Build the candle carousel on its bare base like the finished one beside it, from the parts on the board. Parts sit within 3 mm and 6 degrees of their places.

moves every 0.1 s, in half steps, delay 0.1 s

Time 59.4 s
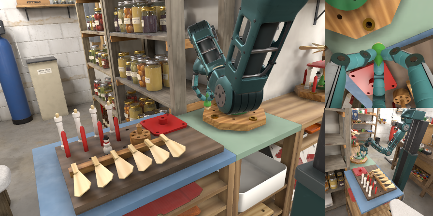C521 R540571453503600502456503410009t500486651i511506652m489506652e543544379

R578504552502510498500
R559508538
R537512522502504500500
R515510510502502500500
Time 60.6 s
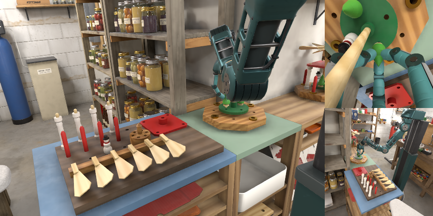C521 R559577465504600503450504414009t500486651i511506652m489506652e549541386

hold
R500504500
hold
hold
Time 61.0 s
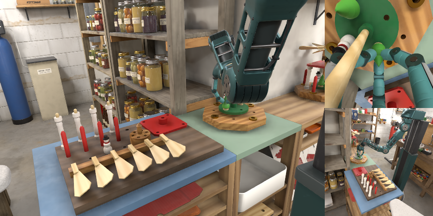C521 R559580465504600503450504414009t500487651i511506652m489506652e549542385

Rt500514493i483489489m517489489
Rt500506497i492495496m508495496
Rt500499500i501500500m499500500
hold
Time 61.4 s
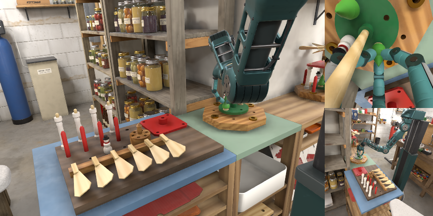C521 R559580465504600503450504414010t500486651i511506652m489506652e549542385

Rt500499500i501501500m499501500
Rt500498500i502501500m498501500
Rt500496500i503502500m497502500
Rt500493500i506504500m494504500
hold
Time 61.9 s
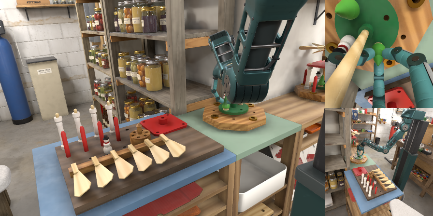C521 R559580465504600503450504414016t500483652i514508652m486508652e549542385

Rt500497500
hold
R500486500
R500466500t500500501
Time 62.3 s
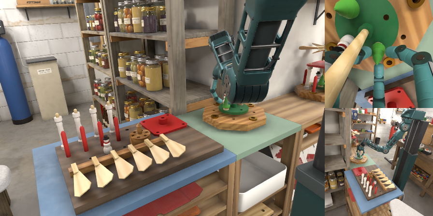C521 R559580465504600503450504414027t500477652i519511652m481511652e549542385

R494458499
R485464492500498500500
R464476480500496500500
R438488467500494500500
